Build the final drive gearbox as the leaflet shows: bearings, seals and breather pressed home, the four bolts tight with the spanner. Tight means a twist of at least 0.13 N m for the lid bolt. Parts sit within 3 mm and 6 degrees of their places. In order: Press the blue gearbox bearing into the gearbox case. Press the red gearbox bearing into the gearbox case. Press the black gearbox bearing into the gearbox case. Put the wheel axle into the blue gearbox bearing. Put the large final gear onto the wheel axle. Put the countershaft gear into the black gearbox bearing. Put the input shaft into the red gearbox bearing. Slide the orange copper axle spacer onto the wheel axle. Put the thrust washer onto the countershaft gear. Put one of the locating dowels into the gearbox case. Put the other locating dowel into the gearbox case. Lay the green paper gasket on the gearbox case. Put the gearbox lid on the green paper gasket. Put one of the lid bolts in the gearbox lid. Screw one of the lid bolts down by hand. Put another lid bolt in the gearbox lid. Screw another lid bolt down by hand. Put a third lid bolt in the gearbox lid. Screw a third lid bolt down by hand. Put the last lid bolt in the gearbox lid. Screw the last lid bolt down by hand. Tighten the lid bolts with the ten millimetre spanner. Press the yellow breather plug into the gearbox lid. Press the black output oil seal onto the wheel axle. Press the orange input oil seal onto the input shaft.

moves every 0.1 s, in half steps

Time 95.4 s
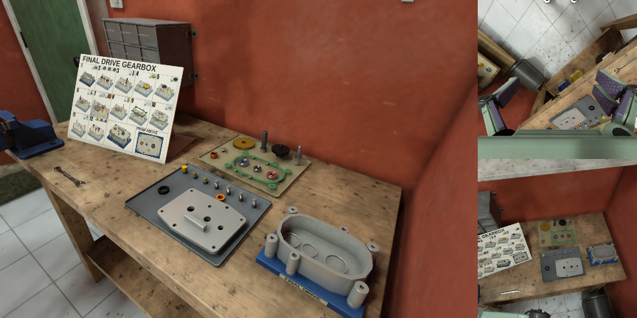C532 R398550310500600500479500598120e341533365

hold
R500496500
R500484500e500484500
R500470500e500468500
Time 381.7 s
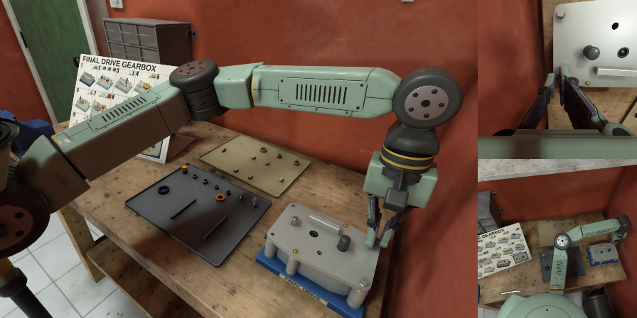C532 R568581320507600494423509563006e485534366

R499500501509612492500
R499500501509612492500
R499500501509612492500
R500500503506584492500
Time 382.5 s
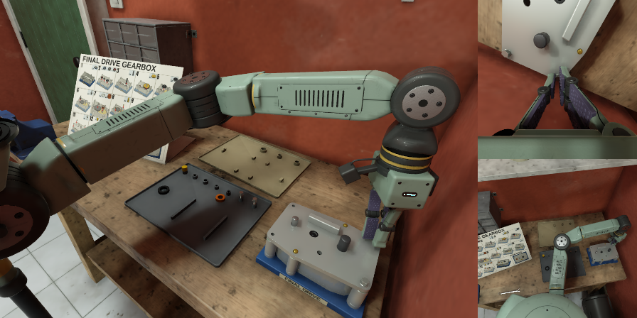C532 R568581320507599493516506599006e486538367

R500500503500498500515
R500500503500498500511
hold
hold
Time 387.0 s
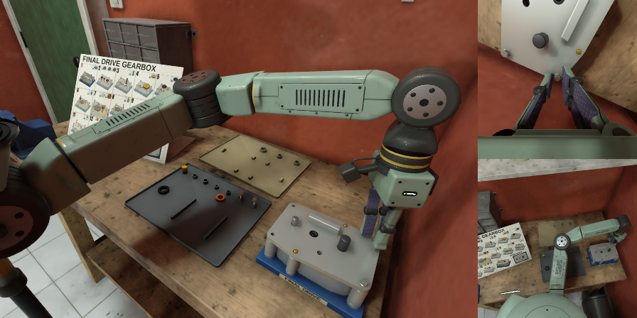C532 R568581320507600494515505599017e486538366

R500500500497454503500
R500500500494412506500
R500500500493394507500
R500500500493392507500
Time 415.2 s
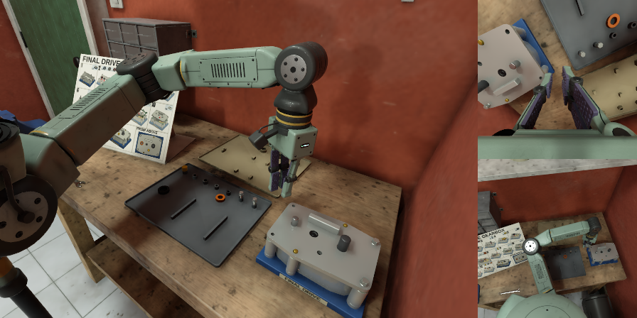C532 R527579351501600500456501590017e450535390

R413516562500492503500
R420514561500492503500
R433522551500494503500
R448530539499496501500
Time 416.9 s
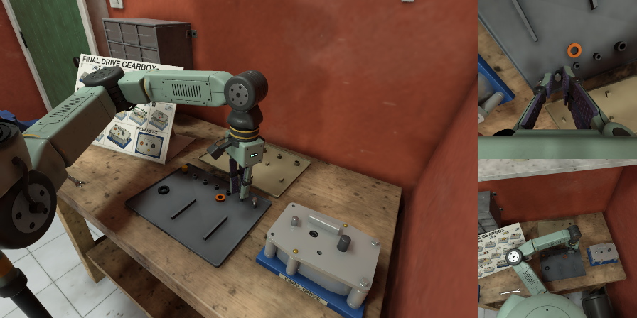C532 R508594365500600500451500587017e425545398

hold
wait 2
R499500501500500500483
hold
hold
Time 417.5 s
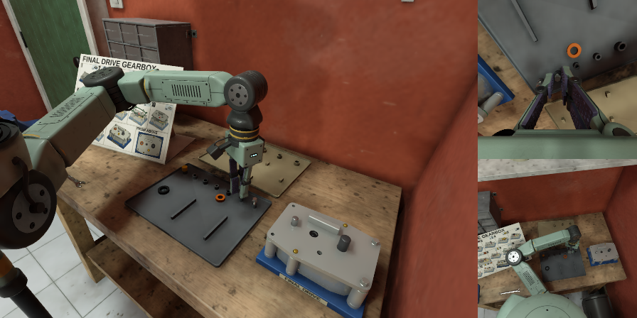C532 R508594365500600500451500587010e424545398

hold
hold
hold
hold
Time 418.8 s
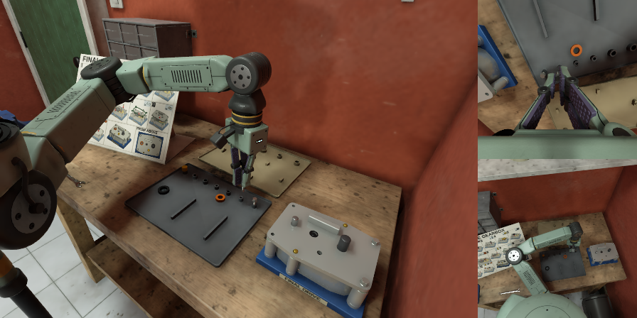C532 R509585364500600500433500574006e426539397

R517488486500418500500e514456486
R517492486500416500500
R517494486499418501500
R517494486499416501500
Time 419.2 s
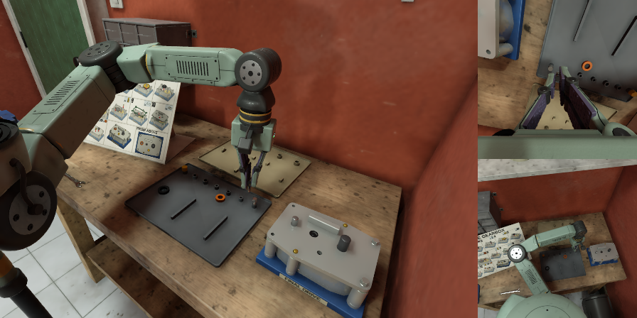C532 R513583361500600500402500520006e430530394

R517494486500416500500e519488493
R517494486500416500500e518498496
R517494486500416500500e517488492
R517494486500416500500e521500496
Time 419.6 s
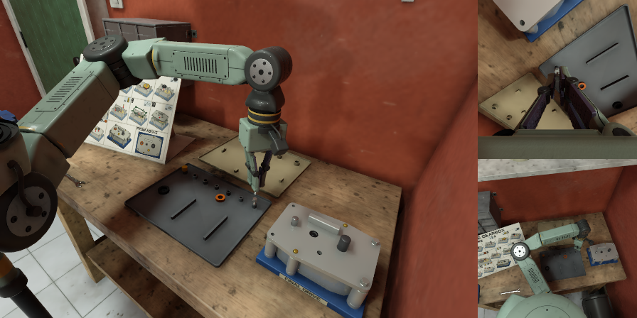C532 R517582358499600500409499458006e434527392

R517494486500416500500e521500496
R517494486500414500500e521500496
R517492486500414500500e521502496
R517492486500414500500e519490490
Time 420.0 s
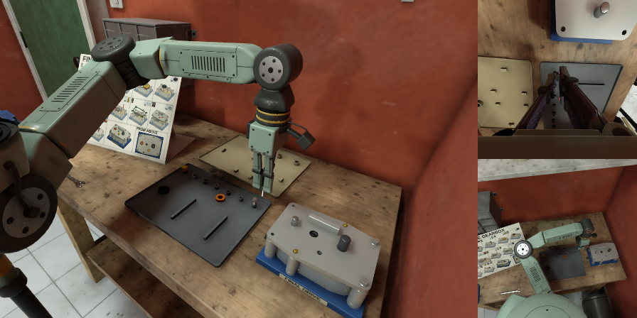C532 R521580355500600500453499412006e439527391

R517492486500416500500e519496493
R517492486500414500500e520498495
R517492486500416500500e519496493
R517490486500416500500e521500493
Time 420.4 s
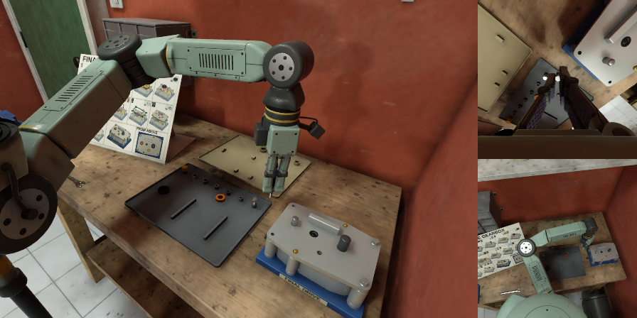C532 R525578352500600499516499401006e443526390

R516488485500416500500e519494490
R517488486500416500500e521502493
R517488486500414500500e523498492
R517488486500414500500e519486488
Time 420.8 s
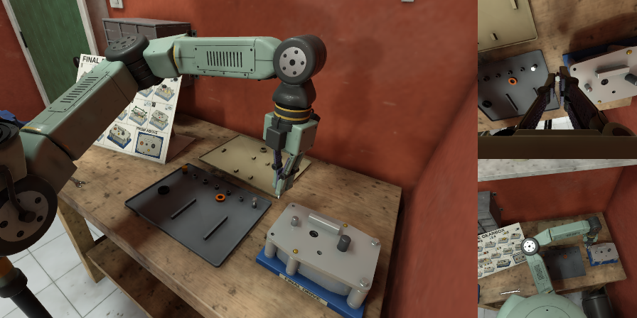C532 R528576349500600500572500430006e448526388

R516486485500416500500e523496489
R516488485500416500500e520494489
R519490485499414501500e524502491
R517490486500418500500e521500491
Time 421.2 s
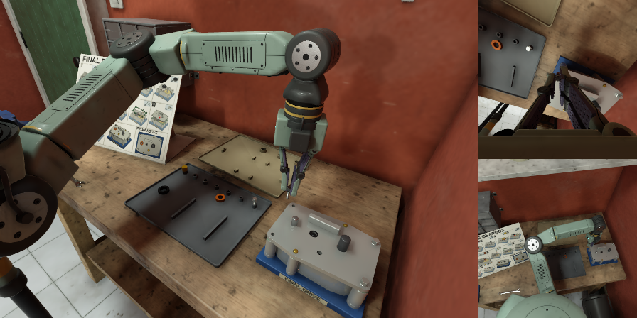C532 R532573345500600500599500487006e452525386

R516496488500426500500e516490488
R513502490500440500500e509484489
R509510492500458500500
R504518496500478500500
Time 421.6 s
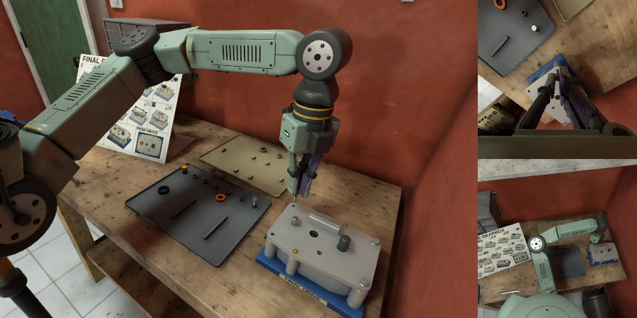C532 R535573343500600500595500532006e455522383

R501514499
hold
hold
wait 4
R499502501
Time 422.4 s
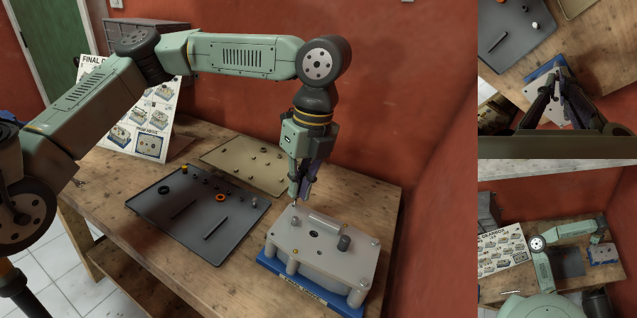C532 R535575343500600500594500535006e455523384

R499504501
R499504501
hold
hold
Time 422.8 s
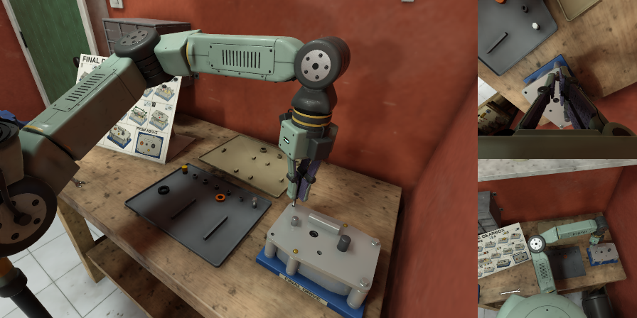C532 R535576343500600500594500535006e454523384

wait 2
R500502500
R500504500
R500506500
R500508500
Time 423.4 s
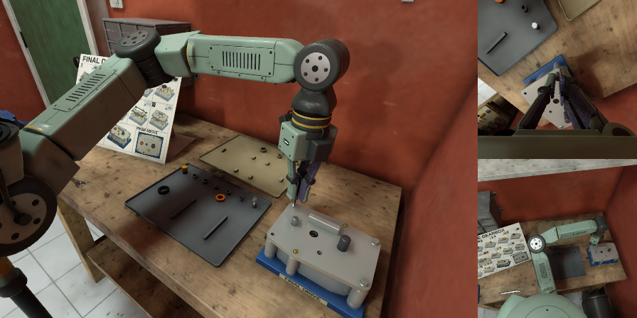C532 R535577343500600500594500535006e455523384

R500510500
R500510500
R500508500
R500508500
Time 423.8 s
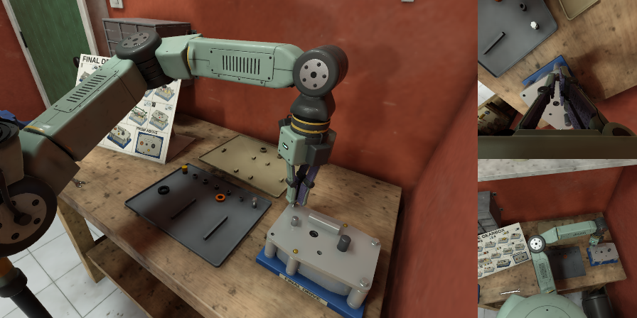C532 R535579343500600500594500535006e455524384

R500510500
R500510500
R500508500
R500506503
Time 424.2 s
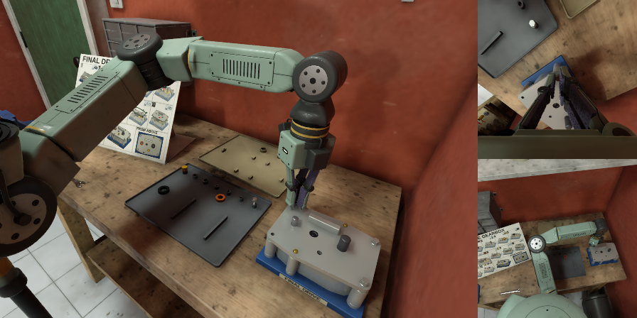C532 R535581343500600500594500535006e455525385

hold
hold
hold
R501502501500506500500
R501502501500546500500
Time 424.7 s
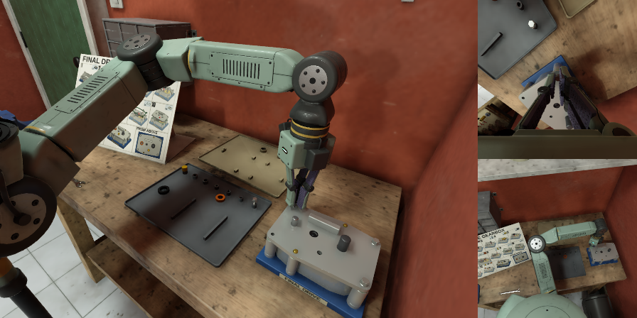C532 R535581343500600500596500529006e455525385

R501502501500590500500
R501502501500610500500
R503502500500616500500
R501502499500614500500e513538507
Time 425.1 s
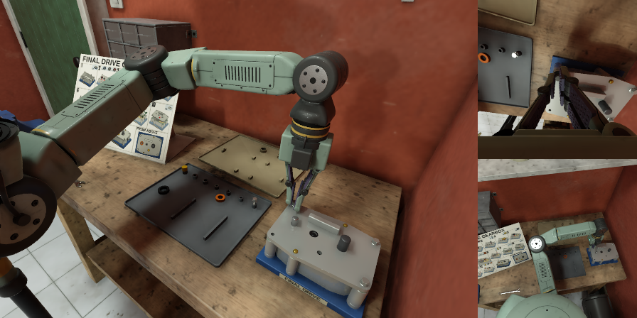C532 R535581343500600500587500451006e457531386

R501502499500616500500
R501502499499616499500
R501502499499616499500e504512501
R500502497500614500500e501498499
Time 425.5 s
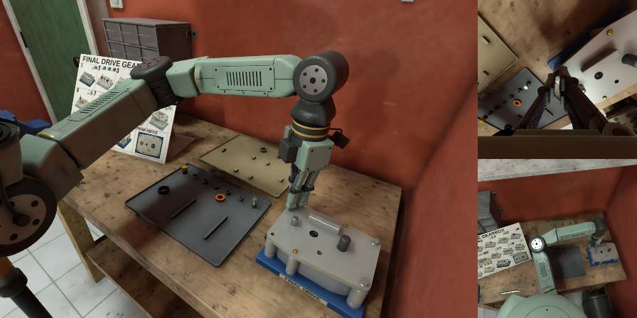C532 R535581343500600500518500402006e458537387

R500502497500614500500
R500502497499614499500e500500500
R499502499499616499500e497494500
R499502499500614500500
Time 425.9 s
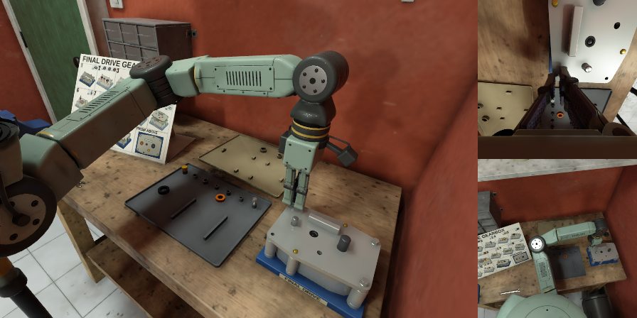C532 R535581343500600500437501422006e458536387

R497502497500614500500e503506500
R497502497500612500500e497496500
R497502497500614500500
R497502500500614500500e501498499
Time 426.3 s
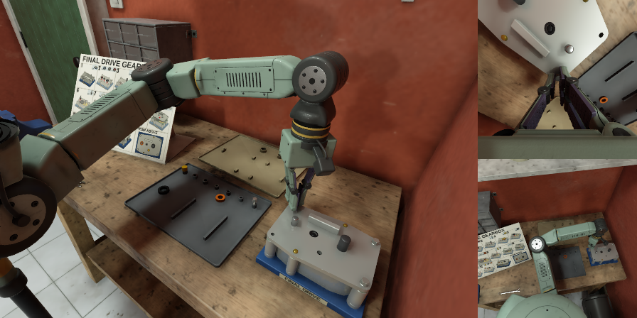C532 R536581343501600500400501497006e458538387

R497502500501612501500e499494499
R497502500501612501500
R497502500500614500500e497496500
R497502500500616500500
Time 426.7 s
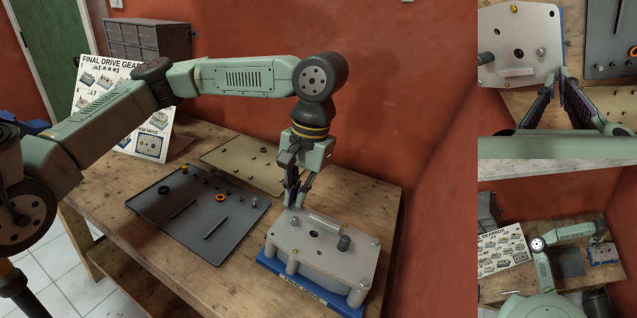C532 R535581343501600500432501574006e458537387

R499502501501614501500e501506501
R499500501501612501500e499490499
R499500501500604500500
R499500501500566500500
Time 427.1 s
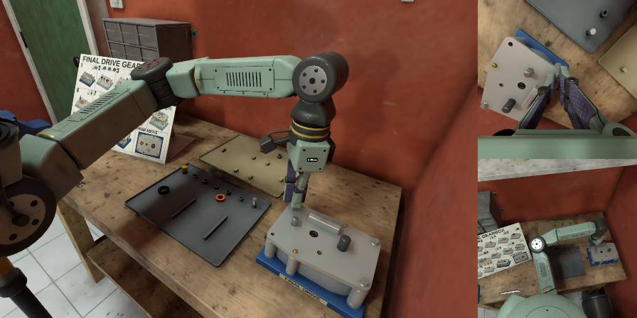C532 R535581343500600499504501600006e458537387

R499500501500522500500
hold
hold
R500500503500500500514
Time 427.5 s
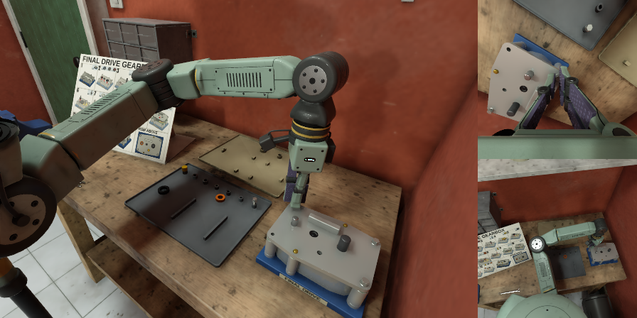C532 R535581343500600499509501600006e459538387

R500500503500500500511
hold
hold
R499500499500472500500e497486497
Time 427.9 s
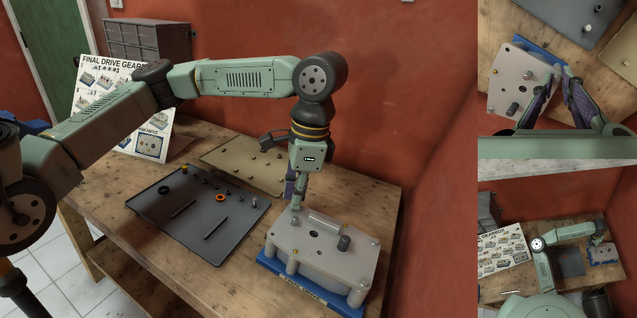C532 R535581343500600499506501600017e458538388

R499500499500426500500
R500500500500396500500
R500500500500386500500
R501500501501386501500
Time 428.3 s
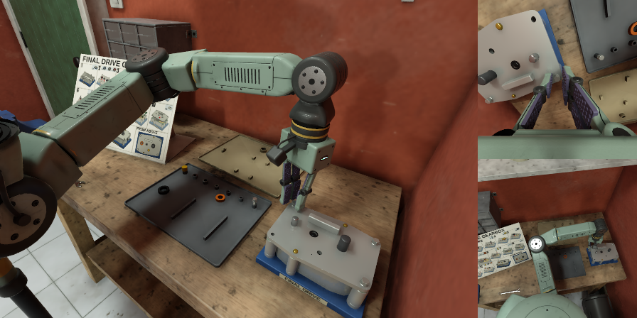C532 R535581343500600500435500576017e457532387

R500500500499384501500
R500500500500386500500e494480494
R500500500500386500500e497492497
R500500500500384500500e499494499
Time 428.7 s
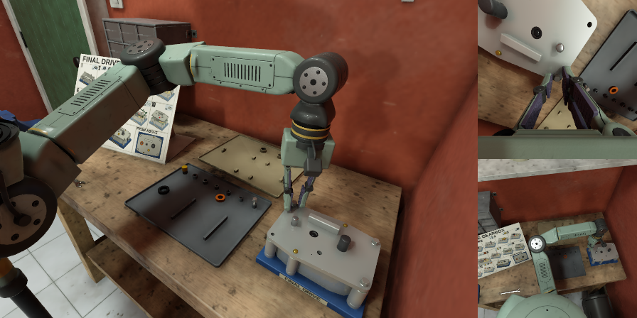C532 R535581343500600500400500499017e456528385

R500498500500386500500e501502501
R500498500500386500500
R500500500500386500500e500502500
R500500500500382500500e500502500
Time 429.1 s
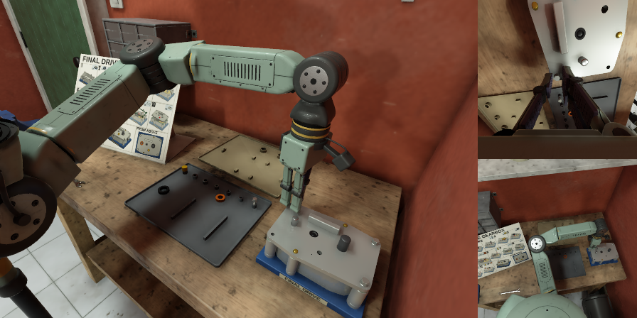C532 R535581343500600500436500423017e456527385

R500502500500384500500e501506501
R500500500500386500500e500500500
R500500500500386500500e500498500
R500500500500384500500e501504501
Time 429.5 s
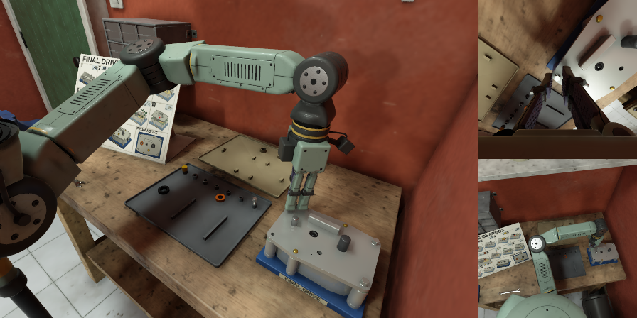C532 R535581343500600500519500402017e456527385

R500500500500384500500
R500500500499386501500e500502500
R500498500500386500500e500500500
R500500500500386500500e501506501
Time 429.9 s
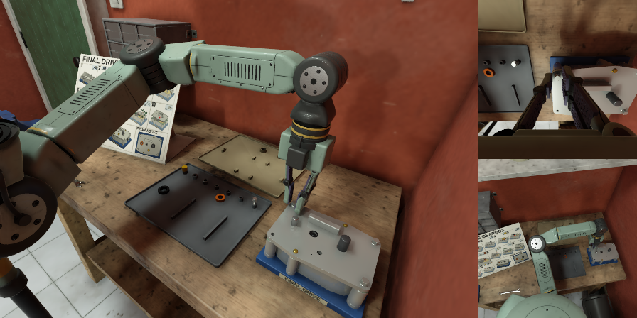C532 R535581343500600500587500450017e456527385

R500500500500386500500e500500500
R500502500500384500500e500500500
R500500500500384500500e500500500
R500500500499412501500
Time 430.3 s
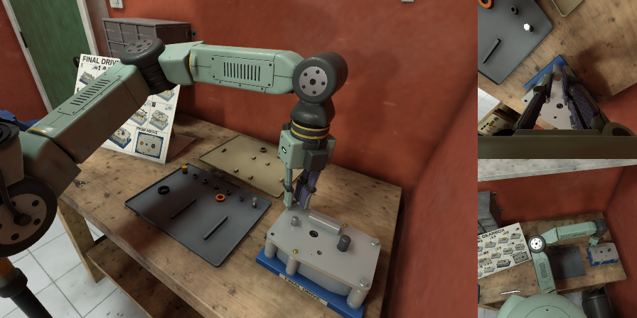C532 R535581343500600500595500532017e456527385

R500500500499456501500
R500500500500488500483
R500500500
hold
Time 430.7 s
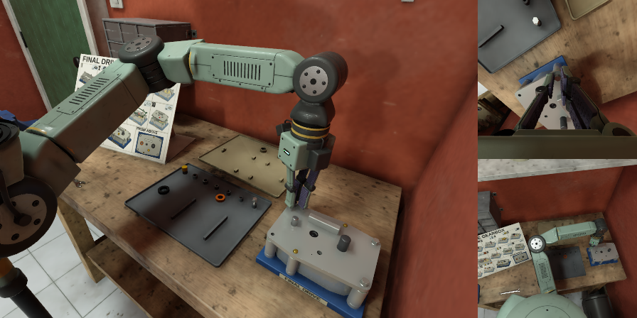C532 R535581343500600500590500543008e455526385

hold
hold
hold
hold
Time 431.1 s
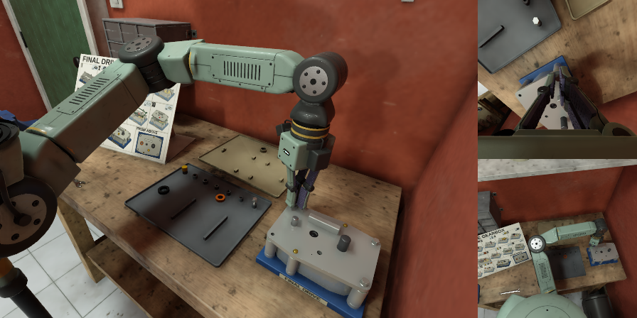C532 R535581343500600500590500543007e455526385

hold
R501500501500526500500
R501500501500572500500
R501500501501604499500
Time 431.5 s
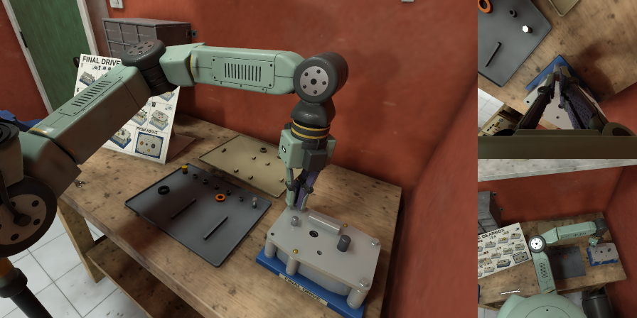C532 R535581343499600500600501509006e456528385

R501500501500616497500e510538510
R501500499499618499500
R501500499500614500500
R501500499499614499500
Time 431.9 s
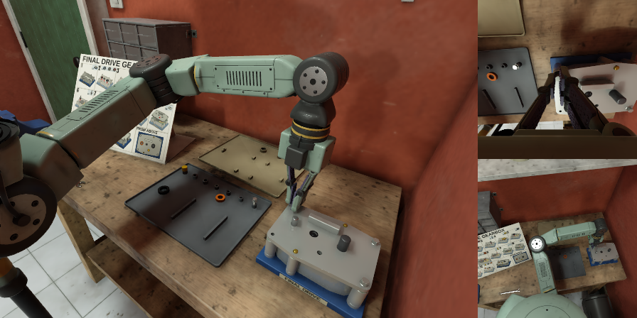C532 R535581343499600500571501429006e458535387

R501498499499614499500e501506501
R501498499499616499500
R500498497499616499500e501508501
R500498497499614499500e496490499
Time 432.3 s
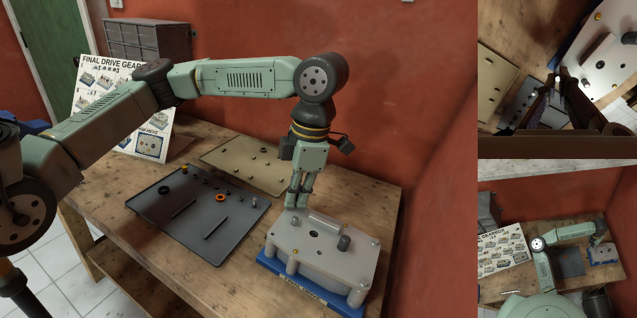C532 R535581343500600500491500400006e459538387

R500498497500616500500
R499498499500616500500e501508501
R497498497499616499500e497494500
R497498497499614499500
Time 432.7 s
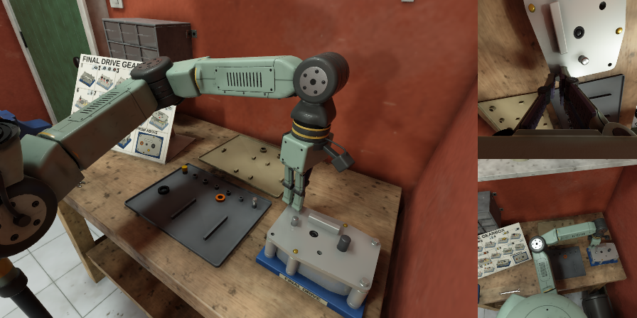C532 R535581343500600500418500443006e458537387

R497498497500614500500e499502501
R496498499500614500500e499492499
R497498500500616500500
R497498500500616500500e500500500
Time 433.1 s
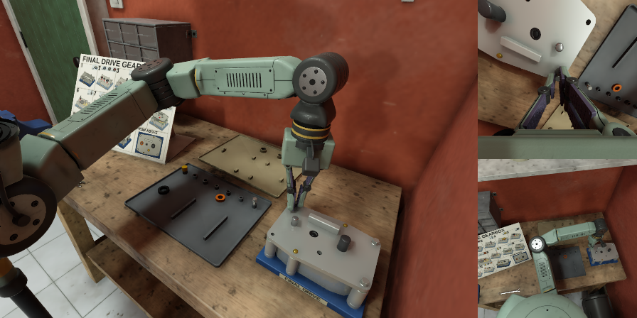C532 R536581343500600500404500527006e458537387

R497498500500616500500e500492497
R497498500500614500500
R497498500501614499500e501506501
R499498501501614499500e499492499
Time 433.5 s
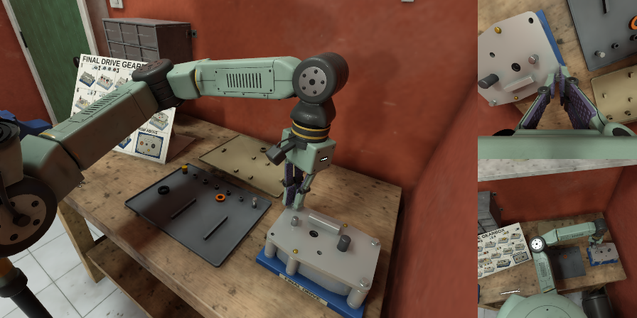C532 R535581343501600500458501591006e458538387

R499498501500614500500
R499498501500590500500
R499498501501544499500
hold
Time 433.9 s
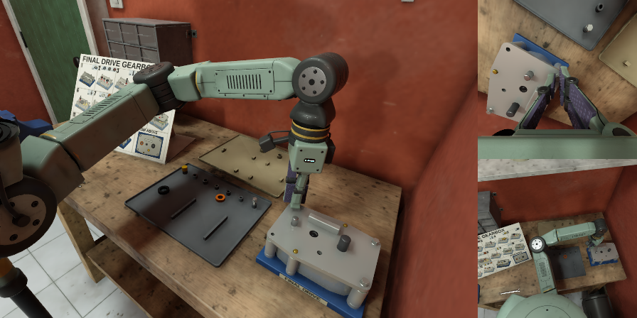C532 R535581343500600500509500600006e459539388

hold
R500498503500498500514
R500498503500500500511
hold
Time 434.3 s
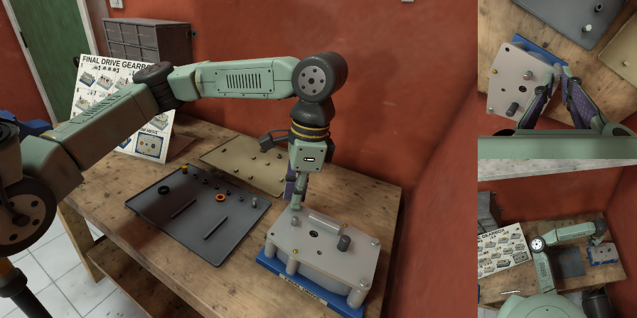C532 R535581343500600500509500600017e459539388

hold
R499500499500490500500
R499500499500450500500
R500500500501408501500
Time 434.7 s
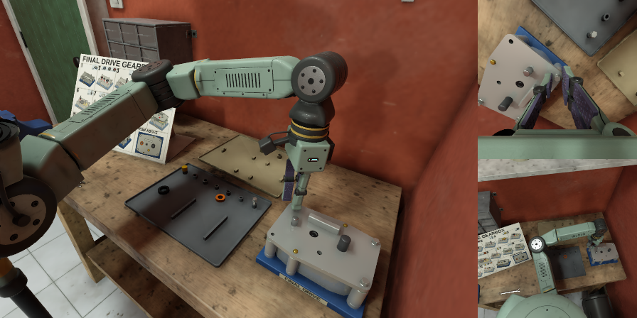C532 R535581343500600500484500599017e458538388

R500500500499390501500e492466494
R501500499500384500500
R500500500500384500500
R500500500500384500500
